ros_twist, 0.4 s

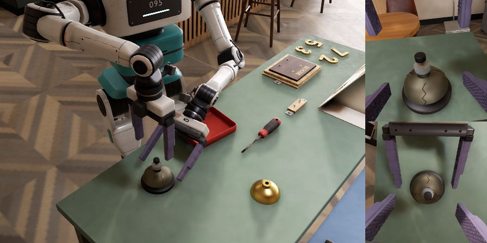R 552 -235 997, 0 0 -100, 97 25 0, 107. L 545 -212 894, 33 -82 -47, -92 -38 0, 128. Base. Camera 1235 -550 1677, -67 40 -63, 52 85 -1

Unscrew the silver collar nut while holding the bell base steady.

right_twist: {linear: {x: 0.001, y: 0.001, z: -0.018}, angular: {x: 0.01, y: -0.01, z: -0.64}}
right_gripper: {position: 0.048}
left_twist: {linear: {x: 0.025, y: -0.048, z: -0.050}, angular: {x: 0.00, y: 0.00, z: 0.00}}
left_gripper: {position: 0.116}
cmd_vel: {linear: {x: 0.000, y: 0.000}, angular: {z: 0.000}}
